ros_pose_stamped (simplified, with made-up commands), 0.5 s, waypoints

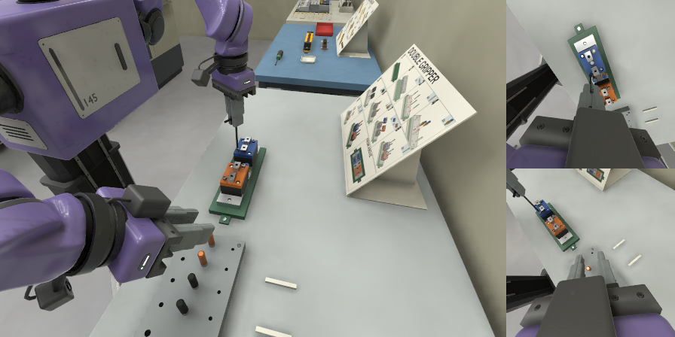R 449 -249 187, 33 63 -71, 88 -47 -1, 26. L 402 63 171, 1 1 -100, 84 -54 0, 4. Base. Camera 580 -408 471, -20 71 -68, 96 27 0
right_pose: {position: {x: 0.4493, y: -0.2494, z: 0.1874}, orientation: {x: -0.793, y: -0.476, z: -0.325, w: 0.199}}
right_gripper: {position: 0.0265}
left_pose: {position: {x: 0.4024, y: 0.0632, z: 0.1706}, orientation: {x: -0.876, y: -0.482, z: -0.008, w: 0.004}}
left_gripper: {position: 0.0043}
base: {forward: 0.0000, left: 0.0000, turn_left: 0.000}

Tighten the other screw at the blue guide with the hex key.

right_pose: {position: {x: 0.4494, y: -0.2489, z: 0.1875}, orientation: {x: -0.793, y: -0.476, z: -0.325, w: 0.199}}
left_pose: {position: {x: 0.4023, y: 0.0642, z: 0.1631}, orientation: {x: -0.859, y: -0.512, z: -0.007, w: 0.004}}
left_gripper: {position: 0.0000}
